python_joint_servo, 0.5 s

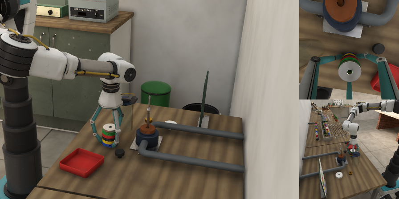R joints 84 43 -103 100 -99 73 -16, 477 -137 13, 0 0 -100, -26 -96 0, 48, tips 0 -29 199, 27 16 199, -26 16 199. Torso joints 388. Base. Camera 918 -1272 739, -23 88 -41, 96 28 5
arm.servo_j([1.464, 0.750, -1.796, 1.737, -1.720, 1.281, -0.284])
arm.gripper.move(0.048)
arm.move_thumb(0.000, -0.029, 0.199)
arm.move_index(0.027, 0.016, 0.199)
arm.move_middle(-0.026, 0.016, 0.199)
torso.move(0.388)
base.move(0.000, 0.000, 0.000)

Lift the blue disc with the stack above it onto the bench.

arm.servo_j([1.466, 0.750, -1.795, 1.738, -1.719, 1.282, -0.283])
arm.gripper.move(0.055)
arm.move_thumb(0.000, -0.032, 0.199)
arm.move_index(0.031, 0.018, 0.199)
arm.move_middle(-0.029, 0.018, 0.200)
